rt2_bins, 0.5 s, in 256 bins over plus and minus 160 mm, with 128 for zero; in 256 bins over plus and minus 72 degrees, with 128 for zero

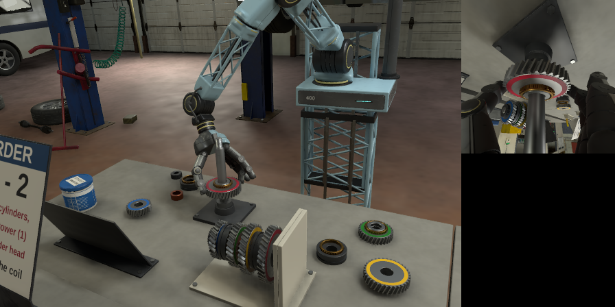R 678 -203 1033, 35 45 -82, -78 62 0, 111, tips 0 -71 177, 30 102 174, 0 64 178, -30 95 177. Base. Camera 1664 372 1628, -81 -44 -40, -45 89 -7

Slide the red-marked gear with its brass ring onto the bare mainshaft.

0 128 128 99 128 128 128 94 128 128 128 128 128 128 128 128 128 128 128 128 128 128 128
